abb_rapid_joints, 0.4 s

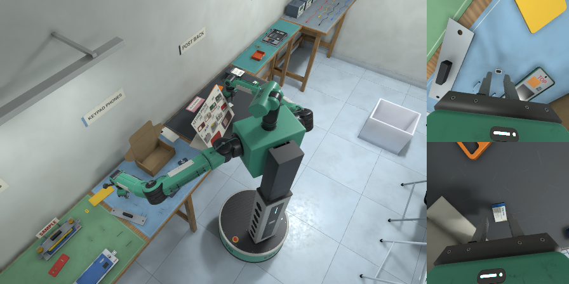R joints 64 12 -64 51 58 -88 16, 751 -125 47, 0 0 -100, 30 -95 0, 45. L joints 96 104 -124 76 -85 62 39, 272 822 40, 0 1 -100, 93 -37 -1, 28. Torso joints 733. Base. Camera -702 619 1622, 57 -23 -79, -40 -92 -2
T_ROB_R: MoveAbsJ [64.3,12.0,-63.8,50.5,58.2,-88.5,15.7], vmax, fine, tool0;
T_ROB_R: g_MoveTo 44.6;
T_ROB_L: MoveAbsJ [96.3,103.8,-124.5,75.8,-84.6,62.1,39.4], vmax, fine, tool0;
T_ROB_L: g_MoveTo 27.6;
Set_torso [732.9];
Set_base [0.0,0.0,0.0];

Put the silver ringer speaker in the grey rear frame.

T_ROB_R: MoveAbsJ [64.3,12.1,-63.8,50.8,58.2,-88.6,15.8], vmax, fine, tool0;
T_ROB_L: MoveAbsJ [90.1,100.0,-126.1,73.2,-78.7,55.7,38.4], vmax, fine, tool0;
Set_torso [731.8];
Set_base [-0.1,0.0,0.0];
